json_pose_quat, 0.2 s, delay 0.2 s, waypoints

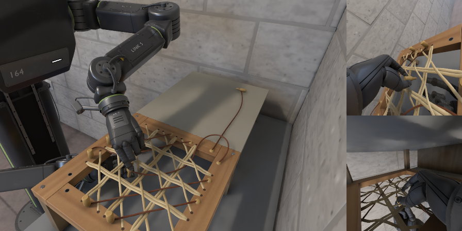R 481 -79 862, 74 -26 62, 52 80 -29, 7, tips 13 25 105, 13 54 106, 6 36 62, -9 34 55, -18 33 50. L 501 -78 914, 29 1 -96, -74 64 -21, 3, tips 13 -27 104, 13 -49 106, 5 -38 53, -9 -35 47, -18 -35 43. Base. Camera 731 -315 1261, -39 73 -56, 87 49 3
{"right": {"position": [0.481, -0.079, 0.862], "rotation": [0.842, -0.008, 0.438, -0.315], "gripper": 0.007, "thumb": [0.013, 0.025, 0.105], "index": [0.013, 0.054, 0.106], "middle": [0.006, 0.036, 0.062], "ring": [-0.009, 0.034, 0.055], "little": [-0.018, 0.033, 0.050]}, "left": {"position": [0.501, -0.078, 0.914], "rotation": [0.135, -0.421, 0.895, -0.056], "gripper": 0.003, "thumb": [0.013, -0.027, 0.104], "index": [0.013, -0.049, 0.106], "middle": [0.005, -0.038, 0.053], "ring": [-0.009, -0.035, 0.047], "little": [-0.018, -0.035, 0.043]}, "base": [0.000, 0.000, 0.000]}

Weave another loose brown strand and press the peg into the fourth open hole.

{"right": {"position": [0.481, -0.079, 0.861], "rotation": [0.841, -0.006, 0.437, -0.317], "thumb": [0.013, 0.026, 0.105], "middle": [0.006, 0.037, 0.062]}, "left": {"position": [0.501, -0.083, 0.899], "gripper": 0.001, "thumb": [0.014, -0.035, 0.102], "index": [0.015, -0.040, 0.103], "ring": [-0.008, -0.034, 0.048], "little": [-0.018, -0.034, 0.044]}}
